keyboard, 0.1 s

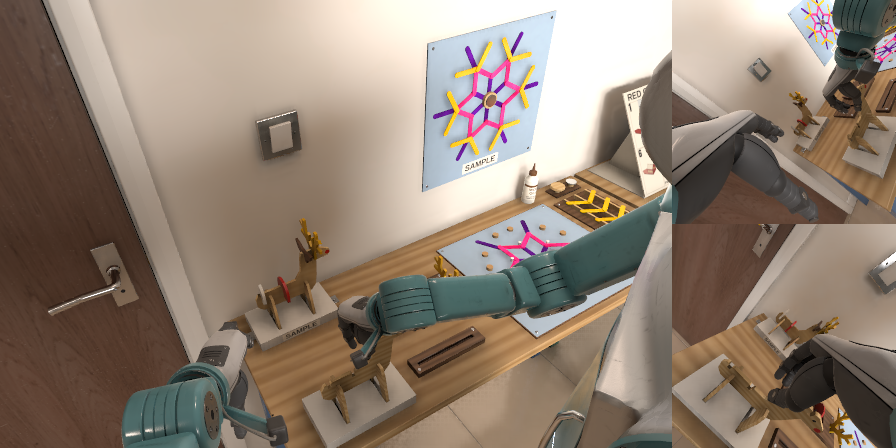R -8 669 538, 2 100 5, -55 -3 84, 16, tips 15 31 125, 21 62 125, 4 63 126. L -166 546 387, -2 97 26, 6 26 -96, 96, tips 15 12 123, 21 -106 124, 4 -106 125. Base. Camera 833, -5 60 80, 100 7 0

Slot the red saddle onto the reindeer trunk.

R> d5 r12 w8 q3 x1
